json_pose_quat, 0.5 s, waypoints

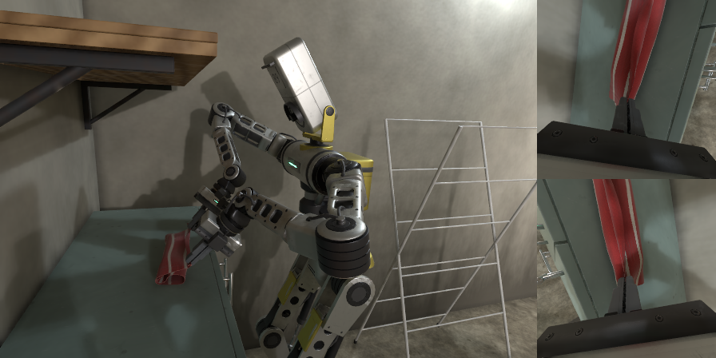R 421 -46 54, 66 17 -73, 74 -1 67, 2. L 426 178 56, 66 -18 -73, -74 0 -67, 2. Base. Camera 435 929 442, -25 -94 -23, -97 25 4
{"right": {"position": [0.421, -0.046, 0.054], "rotation": [0.198, 0.639, 0.676, 0.309], "gripper": 0.002}, "left": {"position": [0.426, 0.178, 0.056], "rotation": [0.194, -0.633, 0.681, -0.312], "gripper": 0.002}, "base": [0.000, 0.000, 0.000]}

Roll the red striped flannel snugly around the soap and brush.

{"right": {"position": [0.419, -0.046, 0.027], "rotation": [0.209, 0.633, 0.673, 0.320], "gripper": 0.000}, "left": {"position": [0.424, 0.178, 0.028], "rotation": [0.206, -0.628, 0.678, -0.321], "gripper": 0.000}}
